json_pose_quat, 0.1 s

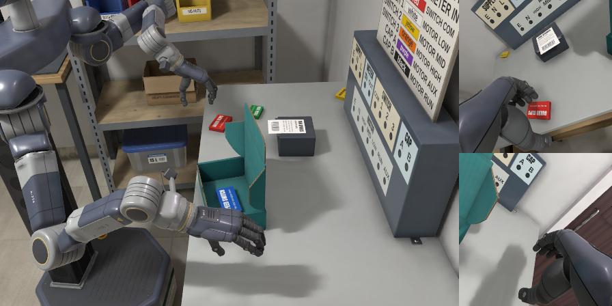R 599 -387 923, 34 4 -94, 93 11 34, 70, tips 15 4 124, 21 89 125, 4 89 126, -12 90 122, -28 92 108. L 413 174 939, -1 0 -100, -97 -26 1, 67, tips 15 -6 124, 21 -87 126, 4 -87 126, -12 -88 122, -27 -90 109. Base. Camera 676 -961 1614, -12 78 -61, 99 12 -4
{"right": {"position": [0.599, -0.387, 0.923], "rotation": [0.116, 0.656, 0.735, 0.128], "gripper": 0.070, "thumb": [0.015, 0.004, 0.124], "index": [0.021, 0.089, 0.125], "middle": [0.004, 0.089, 0.126], "ring": [-0.012, 0.090, 0.122], "little": [-0.028, 0.092, 0.108]}, "left": {"position": [0.413, 0.174, 0.939], "rotation": [0.004, 0.793, -0.609, -0.001], "gripper": 0.067, "thumb": [0.015, -0.006, 0.124], "index": [0.021, -0.087, 0.126], "middle": [0.004, -0.087, 0.126], "ring": [-0.012, -0.088, 0.122], "little": [-0.027, -0.090, 0.109]}, "base": [0.000, 0.000, 0.000]}

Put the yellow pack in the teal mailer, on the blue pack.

{"right": {"gripper": 0.069, "little": [-0.028, 0.091, 0.108]}, "left": {"position": [0.421, 0.228, 0.941], "rotation": [0.004, 0.780, -0.626, -0.001], "thumb": [0.015, -0.005, 0.124], "index": [0.021, -0.088, 0.126], "middle": [0.004, -0.088, 0.126]}}
